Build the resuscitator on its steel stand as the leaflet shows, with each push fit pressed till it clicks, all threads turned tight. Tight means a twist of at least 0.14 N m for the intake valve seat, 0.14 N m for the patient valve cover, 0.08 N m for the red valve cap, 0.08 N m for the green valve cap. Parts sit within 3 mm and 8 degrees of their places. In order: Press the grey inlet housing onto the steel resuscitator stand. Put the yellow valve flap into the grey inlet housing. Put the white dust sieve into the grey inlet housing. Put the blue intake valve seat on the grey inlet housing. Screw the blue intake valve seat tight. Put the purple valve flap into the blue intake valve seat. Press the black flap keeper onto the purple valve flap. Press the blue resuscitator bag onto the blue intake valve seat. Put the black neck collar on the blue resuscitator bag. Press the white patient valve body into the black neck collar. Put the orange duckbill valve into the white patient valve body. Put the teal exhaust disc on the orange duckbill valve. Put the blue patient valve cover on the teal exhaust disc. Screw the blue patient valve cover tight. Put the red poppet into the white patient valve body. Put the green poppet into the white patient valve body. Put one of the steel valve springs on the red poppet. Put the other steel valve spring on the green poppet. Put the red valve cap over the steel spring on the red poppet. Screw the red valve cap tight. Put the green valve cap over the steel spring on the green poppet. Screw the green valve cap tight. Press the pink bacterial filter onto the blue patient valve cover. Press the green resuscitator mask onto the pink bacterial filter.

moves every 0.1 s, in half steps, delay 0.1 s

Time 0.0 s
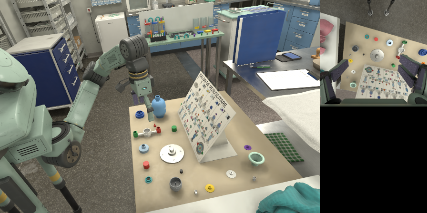C534 R476608401500600500460500592120e419590456

hold
R500494500
R500482500e500482500
R500466500e500464500
R498454499e500456500
R500448500e502454496
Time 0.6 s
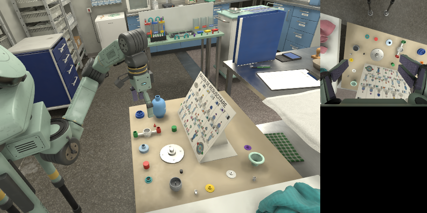C534 R476602401500600500460500592120e419586456

R500452500e501456498
R500458500e500458500
R500462500e499460502
R500472500e498464504
Re498480504
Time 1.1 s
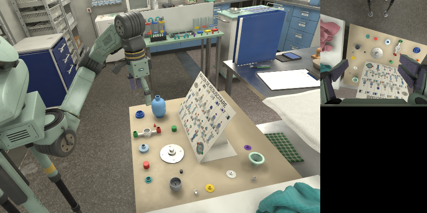C534 R476590401500600500460500592120e420574456

R500498500
hold
hold
hold
R506520492500496500460
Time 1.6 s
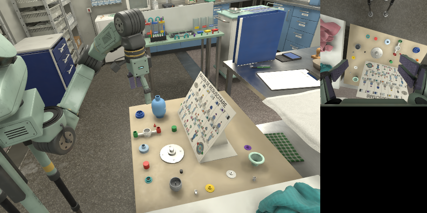C534 R476590401500600500460500592120e419572456

R515544483500492500500
R522568475500492500500
R528586469500492500500
R530598463500492500500e528522502
R532604460500492500500e531522499
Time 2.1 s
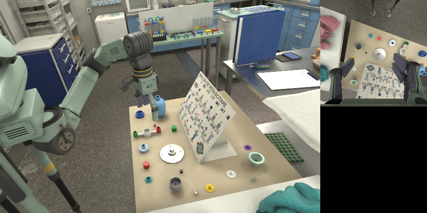C534 R482609393500600500453499588088e425577457

R533606458498492499500
R534606459499490497500
R534604460499490497500e550542492
R533606458498492499500e563566492
R535608457498492499500e561564486
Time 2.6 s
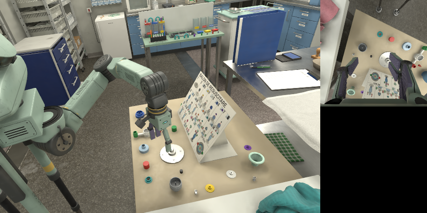C534 R490636383500600500446500584080e435584455

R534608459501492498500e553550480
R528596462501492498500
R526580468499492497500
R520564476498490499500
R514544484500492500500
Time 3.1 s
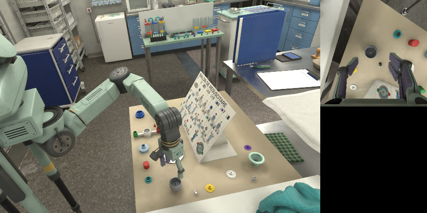C534 R499663372499600500439500579080e451599449

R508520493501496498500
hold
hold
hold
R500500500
